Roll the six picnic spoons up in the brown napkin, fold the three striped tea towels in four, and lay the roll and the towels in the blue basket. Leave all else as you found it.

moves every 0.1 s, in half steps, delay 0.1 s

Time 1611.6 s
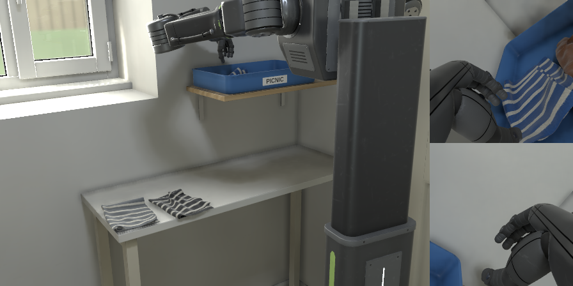C517 R577528698480574564478433571035t512516604i517563605m503563605r490563602l477565592e631567621 L513544677515596523449528418038t512486604i517436605m503436605r489435602l477434592e468516579

L521478475497468500500
L519478474496468501500
L519478474496468501500
L518480475496470501500
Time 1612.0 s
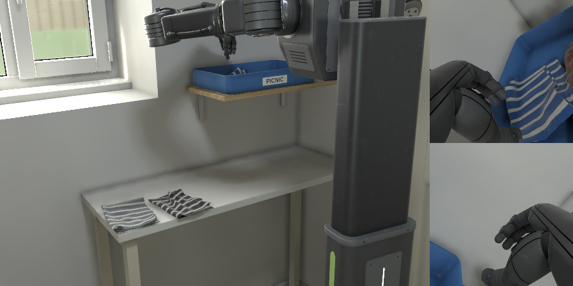C517 R577528698480574564478433571035t512516604i518563605m503563605r490563602l477565592e631567621 L516541673510597524466526410038t512486604i517436605m503436605r489435602l477434592e466513577

L515486483499478501500
hold
hold
hold
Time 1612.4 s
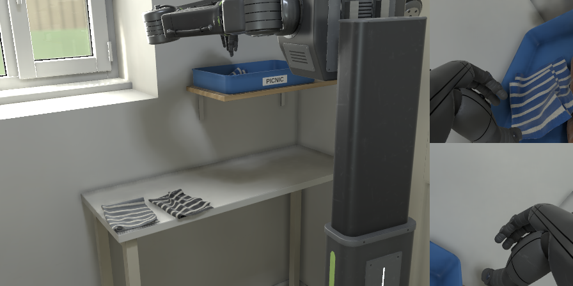C517 R577528698480574564478433571035t512516604i517563605m503563605r490563602l477565592e631567621 L519539670506597524479525405038t512486604i517436605m503436605r489435602l477434592e466511577

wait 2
Rt500499500i500501500m500501500r500501500l500501500 L502498496
R497502497499498499500
R493504498496498498500
R490506501496496498500
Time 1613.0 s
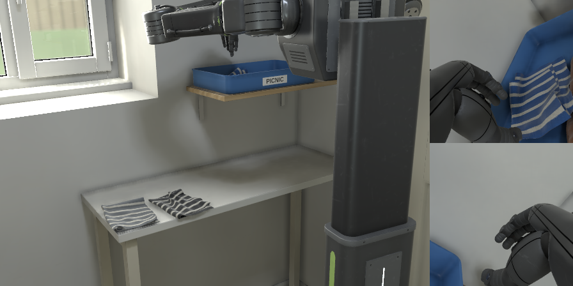C517 R577529698480575564477433571036t512515604i518564605m503564605r490564602l477566592e631567621 L519539670506597524479525405038t512486604i517436605m503436605r489435602l477434592e466511577

R490506501496496498500
R489504500496496498500
R490504498496498498500
R489506500496498498500
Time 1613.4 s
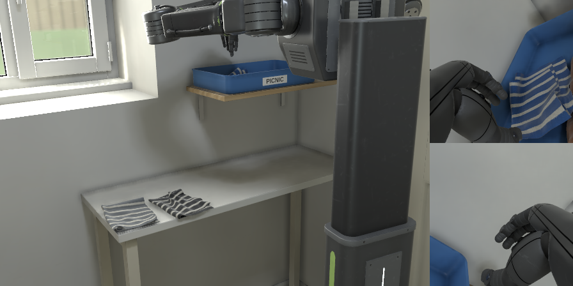C517 R575530698480577561475436572036t512515604i518564605m503564605r490564602l477566592e630566622 L519539670506597524479525405038t512486604i517436605m503436605r489435602l477434592e466511577

R489506500496496498500
R489506500494496497500
R490506498494496497500t500499500l500501500
R492506500494496497500
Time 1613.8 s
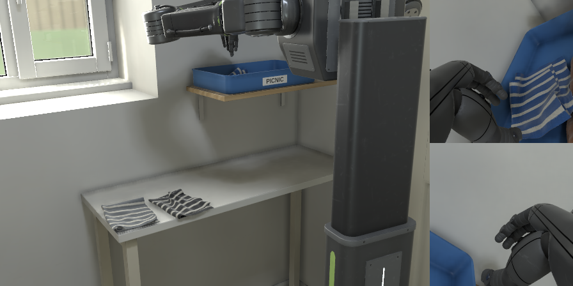C517 R573531698480579558473438574036t512515604i518564605m503564605r490564602l477566592e629566623 L519539670506597524479525405038t512486604i517436605m503436605r489435602l477434592e466511577

R490506501496496498500
R490506501496496498500
R489506500496498498500
R489506500496498498500
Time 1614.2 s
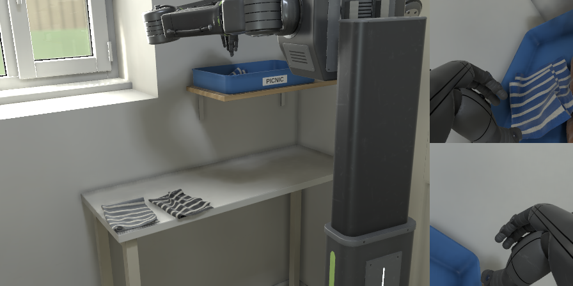C517 R571533699479581556470441575037t512514604i518564605m503564605r490564602l477566592e628565624 L519539670506597524479525405038t512486604i517436605m503436605r489435602l477434592e466511577

R489506500496496498500
R489506500494496497500
R490506498494496497500
R492506500496496498500
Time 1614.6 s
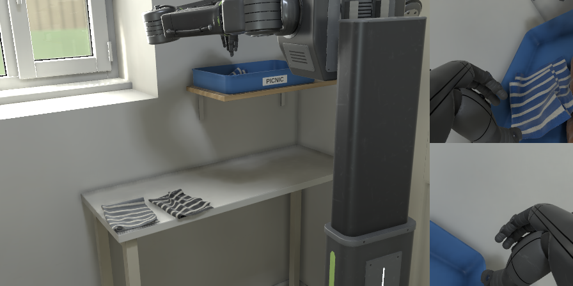C517 R568534699479582553468443576037t512514604i518564605m503564605r490564602l477566592e627564625 L519539670506597524479525405038t512486604i517436605m503436605r489435602l477434592e466511577

R492506500496496498500i500501500m500501500r500501500
R490506501496496498500
R489506500494498497500
R489506500494498497500
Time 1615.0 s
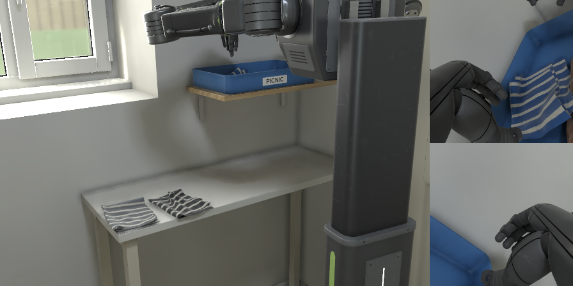C517 R567536699479584550466446577038t512514604i518565605m503565605r490565602l477566592e626564625 L519539670506597524479525405038t512486604i517436605m503436605r489435602l477434592e466511577

R489506500496496498500
R490506501496496498500
R490506501496496498500
R490506501496496498500
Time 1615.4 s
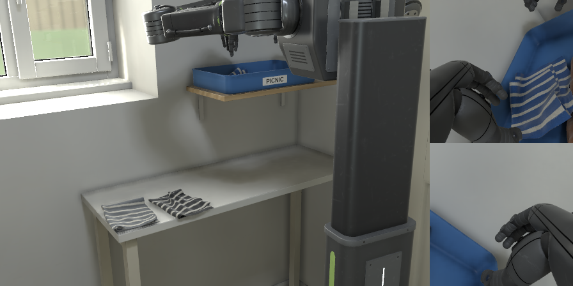C517 R564537700480586547464449578038t512514604i518565605m503565605r490565602l477566592e625563626 L519539670506597524479525405038t512486604i517436605m503436605r489435602l477434592e466511577

R489506500496496498500
R490506498496496498500
R490506498493498498500t500499500r500501500l500501500
R490506498493498498500
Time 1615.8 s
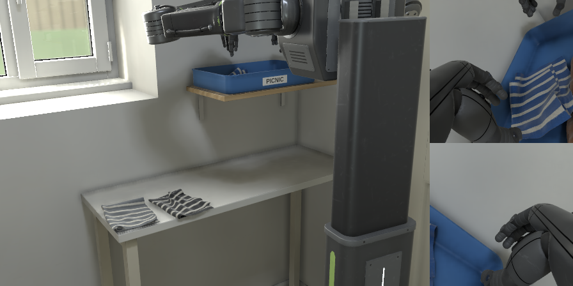C517 R562538700480587544461451578038t512514604i518565605m503565605r490565602l477567592e624562627 L519539670506597524479525405038t512486604i517436605m503436605r489435602l477434592e466511577

R490506501494498497500
R490506501496496498500
R490506501496496498500
R489508500496496498500
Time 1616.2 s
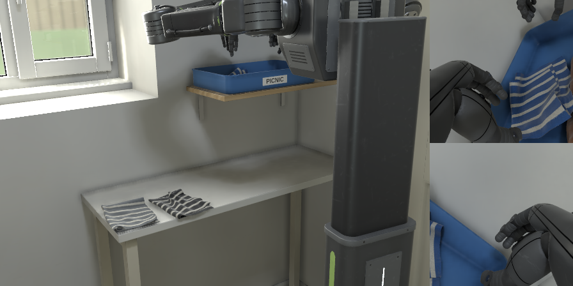C517 R560540700480589541459455579039t512514604i518565605m503565605r490566602l477567592e622561628 L519539670506597524479525405038t512486604i517436605m503436605r489435602l477434592e466511577

R490506498496496498500
R490506498496496498500
R490506501494496497500
R490506501i500501500m500501500
